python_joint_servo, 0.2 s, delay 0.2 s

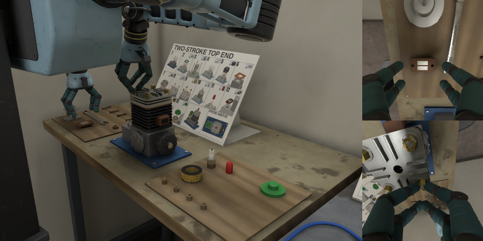R joints 74 13 -88 111 -115 79 121, 351 99 194, 12 28 -95, -92 40 0, 6, tips 17 -12 130, 19 10 130, -19 4 130, -19 -4 130. L joints 90 80 -124 115 -106 59 28, 359 360 62, 0 0 -100, 98 -21 0, 64, tips 18 40 131, 19 -40 131, -19 -40 131, -19 40 131. Torso joints 842. Base. Camera -278 -561 412, 74 57 -34, 61 -79 0
right.servo_j([1.284, 0.229, -1.530, 1.944, -2.005, 1.376, 2.117])
right.gripper.move(0.006)
right.move_thumb(0.017, -0.012, 0.130)
right.move_index(0.019, 0.010, 0.130)
right.move_middle(-0.019, 0.004, 0.130)
right.move_ring(-0.019, -0.004, 0.130)
left.servo_j([1.566, 1.391, -2.171, 2.005, -1.856, 1.026, 0.485])
left.gripper.move(0.064)
left.move_thumb(0.018, 0.040, 0.131)
left.move_index(0.019, -0.040, 0.131)
left.move_middle(-0.019, -0.040, 0.131)
left.move_ring(-0.019, 0.040, 0.131)
torso.move(0.842)
base.move(0.000, 0.000, 0.000)

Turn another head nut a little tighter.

right.servo_j([1.279, 0.224, -1.527, 1.960, -2.045, 1.404, 2.245])
right.gripper.move(0.000)
right.move_thumb(0.019, 0.021, 0.108)
right.move_index(0.018, -0.036, 0.084)
right.move_middle(-0.019, -0.038, 0.086)
right.move_ring(-0.019, 0.037, 0.086)
left.servo_j([1.566, 1.390, -2.171, 2.005, -1.857, 1.026, 0.487])
